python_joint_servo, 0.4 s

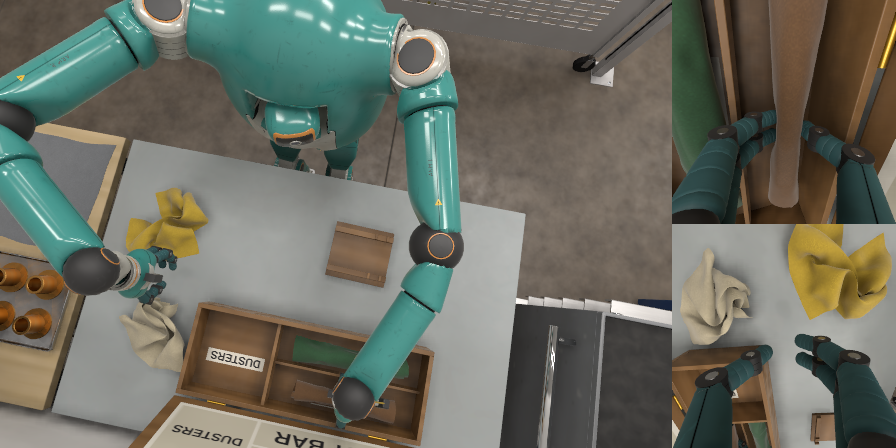R joints 100 62 -76 94 100 -89 -125, 503 -197 1005, -1 0 -100, -100 2 1, 24, tips 0 -21 145, 12 20 147, -12 20 147. L joints 90 39 -75 44 -96 68 25, 701 233 888, 28 0 -96, 96 -1 28, 20, tips 0 24 146, 12 -13 147, -12 -13 147. Torso joints 469. Base. Camera 458 163 1804, -16 -3 -99, -20 98 0
right.servo_j([1.743, 1.082, -1.331, 1.637, 1.750, -1.562, -2.188])
right.gripper.move(0.024)
right.move_thumb(0.000, -0.021, 0.145)
right.move_index(0.012, 0.020, 0.147)
right.move_middle(-0.012, 0.020, 0.147)
left.servo_j([1.575, 0.680, -1.316, 0.770, -1.680, 1.189, 0.432])
left.gripper.move(0.020)
left.move_thumb(0.000, 0.024, 0.146)
left.move_index(0.012, -0.013, 0.147)
left.move_middle(-0.012, -0.013, 0.147)
torso.move(0.469)
base.move(0.000, 0.000, 0.000)

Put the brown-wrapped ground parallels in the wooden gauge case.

right.servo_j([1.743, 1.084, -1.331, 1.639, 1.750, -1.561, -2.187])
right.move_thumb(0.000, -0.022, 0.145)
right.move_middle(-0.012, 0.021, 0.147)
left.servo_j([1.572, 0.686, -1.318, 0.786, -1.685, 1.184, 0.443])
left.gripper.move(0.005)
left.move_thumb(0.000, -0.003, 0.134)
left.move_index(0.012, 0.006, 0.138)
left.move_middle(-0.012, 0.006, 0.138)
